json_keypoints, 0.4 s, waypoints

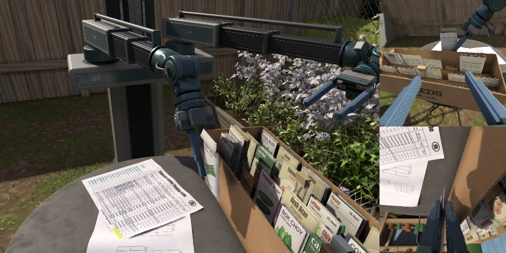R 835 -44 122, 58 2 -81, 4 100 6, 8. L 837 258 229, 19 -91 -36, -98 -20 0, 80. Camera 1365 -289 501, -85 33 -42, 36 93 0
{"right": {"points": [764.4, -47.2, 219.5, 833.9, -58.4, 121.3, 835.2, -30.0, 123.1]}, "left": {"points": [814.3, 368.0, 272.0, 787.9, 248.4, 228.6, 885.6, 268.3, 228.7]}}

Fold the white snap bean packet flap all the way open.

{"right": {"points": [764.3, -47.3, 179.4, 834.1, -54.4, 81.6, 835.0, -34.3, 82.8]}, "left": {"points": [814.2, 368.0, 231.6, 788.1, 248.3, 188.5, 885.4, 268.2, 188.8]}}
